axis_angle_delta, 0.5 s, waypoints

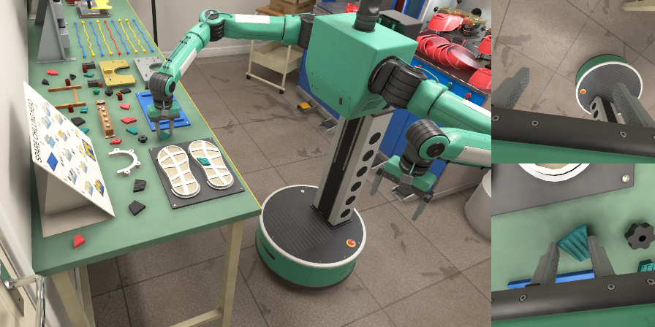R 715 -225 885, 0 -1 -100, 99 -10 0, 38. L 346 527 1053, 0 0 -100, 29 -96 0, 110. Base. Camera 1073 884 1700, -43 -64 -63, -87 49 9

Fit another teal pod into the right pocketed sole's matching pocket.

right position: -2.0 3.4 4.5; rotation: -0.01 -0.01 -1.00 22.3; gripper: 2.6
left position: 0.0 0.0 0.0
